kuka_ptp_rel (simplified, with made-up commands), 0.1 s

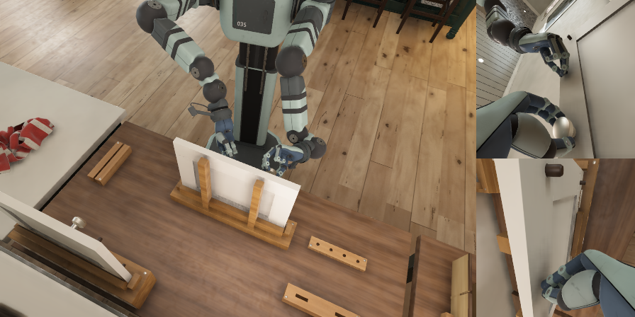R joints 100 14 69 85 29 20 123, 645 62 293, 82 57 -1, -1 0 -100, 0, tips 11 34 104, 20 39 105, 5 41 105, -9 35 51. L joints 91 -11 -26 74 49 114 21, 656 186 287, 98 -18 0, 15 81 -56, 23, tips 13 -21 104, 20 -57 105, 5 -57 106, -8 -36 47. Torso joints 816. Base. Camera 1141 186 1007, -57 -12 -81, -25 97 4

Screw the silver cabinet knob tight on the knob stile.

L: PTP_REL {A1 -0.57, A2 -1.92, A3 -4.41, A4 1.10, A5 2.85, A6 -0.66, A7 -0.99}
L: GRIP(8.7)
